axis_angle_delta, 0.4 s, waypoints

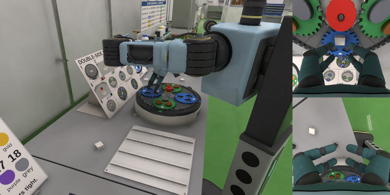R 383 -310 154, 0 0 -100, -99 -11 0, 19, tips 19 -17 109, 19 18 109, -19 17 109, -19 -17 109. L 409 75 106, 29 19 -94, -54 84 0, 34, tips 19 25 131, 19 -25 131, -19 -25 131, -19 25 131. Base. Camera -222 680 503, 66 -58 -47, -65 -76 3

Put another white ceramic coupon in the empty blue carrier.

right position: 0.0 0.0 0.0; rotation: -0.98 -0.22 -0.01 0.1; gripper: 1.9; thumb: 0.0 0.0 0.0; index: 0.0 0.0 0.0; middle: 0.0 0.0 0.0; ring: 0.0 0.0 0.0
left position: -1.8 7.2 1.8; rotation: 0.00 0.00 1.00 23.2; gripper: 3.8; thumb: 0.0 0.2 0.0; index: 0.0 -0.2 0.0; middle: 0.0 -0.2 0.0; ring: 0.0 0.2 0.0
base: 0.0 0.0 0.0
